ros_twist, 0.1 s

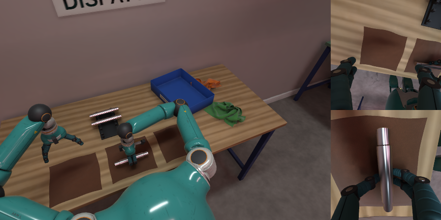R 376 -46 30, -1 0 -100, -99 16 1, 23, tips 0 -20 145, 12 21 146, -12 21 146. L 459 216 214, 0 0 -100, 0 -100 0, 126, tips 0 75 145, 12 -74 147, -12 -74 147. Base. Camera -181 104 977, 58 -37 -72, -53 -85 1

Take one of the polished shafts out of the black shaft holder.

right_twist: {linear: {x: 0.003, y: -0.001, z: -0.025}, angular: {x: 0.00, y: 0.00, z: 0.00}}
right_gripper: {position: 0.008}
right_thumb: {thumb_x: 0.000, thumb_y: 0.000, thumb_z: 0.000}
right_index: {index_x: 0.000, index_y: 0.000, index_z: 0.000}
right_middle: {middle_x: 0.000, middle_y: 0.000, middle_z: 0.000}
left_twist: {linear: {x: 0.000, y: 0.000, z: 0.000}, angular: {x: 0.00, y: 0.00, z: 0.00}}
left_gripper: {position: 0.126}
left_thumb: {thumb_x: 0.000, thumb_y: 0.000, thumb_z: 0.000}
left_index: {index_x: 0.000, index_y: 0.000, index_z: 0.000}
left_middle: {middle_x: 0.000, middle_y: 0.000, middle_z: 0.000}
cmd_vel: {linear: {x: 0.000, y: 0.000}, angular: {z: 0.00}}
